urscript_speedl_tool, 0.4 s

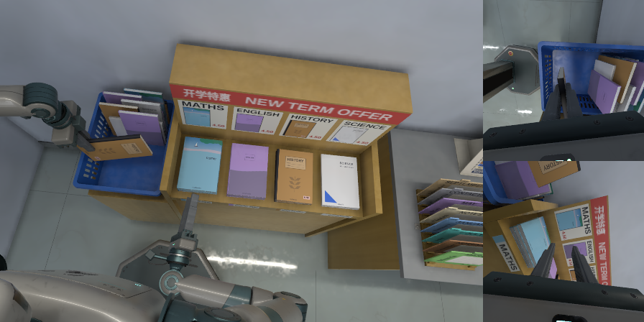R -77 978 212, 16 10 98, 37 -93 4, 40. L -415 944 379, 9 99 -5, -10 6 99, 12. Base. Camera 1248, 8 94 34, 100 -9 0

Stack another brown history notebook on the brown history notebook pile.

speedl(in_tool([0.023, 0.036, -0.013, -0.15, 0.18, 0.37]), a=5) # right
rq_move(175) # right
speedl(in_tool([-0.201, -0.160, -0.031, 0.34, -0.48, -1.03]), a=5) # left
rq_move(255) # left
set_base([0.000, 0.000, 0.000])
